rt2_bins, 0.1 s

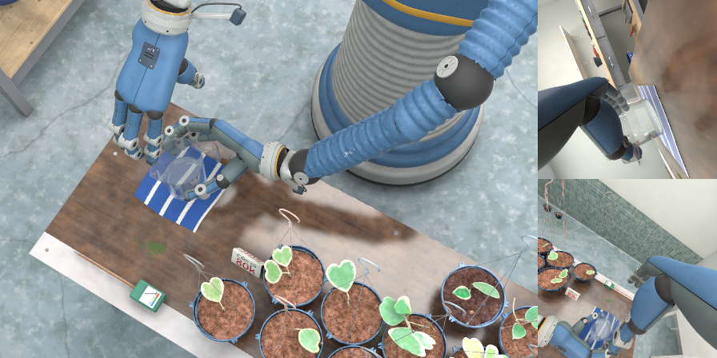R 757 -242 1103, 0 0 -100, 100 0 0, 154, tips 26 -17 196, 37 167 199, 7 168 200, -22 168 194. L 760 -276 783, 76 -60 -24, 62 79 0, 104, tips 27 -9 198, 37 -137 200, 8 -140 199, -22 -141 193. Camera 1151 286 2351, -28 -22 -93, -51 86 -5

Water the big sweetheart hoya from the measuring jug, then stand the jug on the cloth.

0 128 128 128 128 128 128 0 128 128 128 128 128 128 128 128 128 128 128 128 128 127 128 128 128 128 104 128 135 128 128 124 128 128 126 128 128 126 128
